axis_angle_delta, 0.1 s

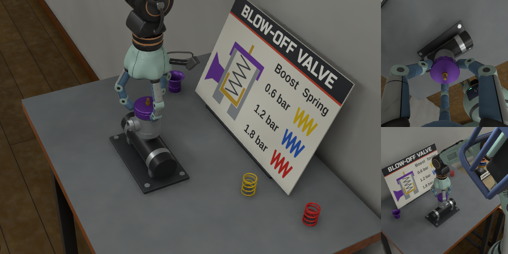R 433 -14 152, -1 0 -100, -93 -36 1, 54, tips 0 -34 146, 31 18 146, -30 18 146. Base. Camera -30 -819 857, 45 63 -63, 83 -55 5

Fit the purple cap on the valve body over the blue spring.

position: 0.1 0.0 0.0; rotation: 0.00 0.00 -1.00 10.7; gripper: 3.9; thumb: 0.0 1.4 -0.4; index: -2.0 -1.2 -0.8; middle: 2.0 -1.1 -0.8
base: 0.0 0.0 0.0
